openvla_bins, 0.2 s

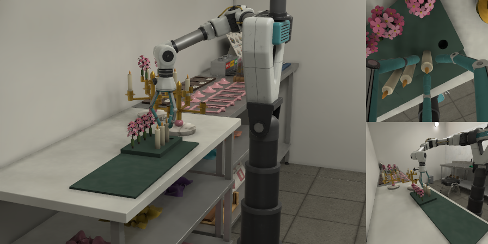R -70 10 2363, 0 97 26, 99 -3 11, 36, tips 0 -23 200, 21 12 199, -22 13 199. Base. Camera 728, 0 -97 -26

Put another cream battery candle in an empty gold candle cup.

128 149 134 128 128 128 39 128 131 128 126 127 128 130 128 128 128 128 128
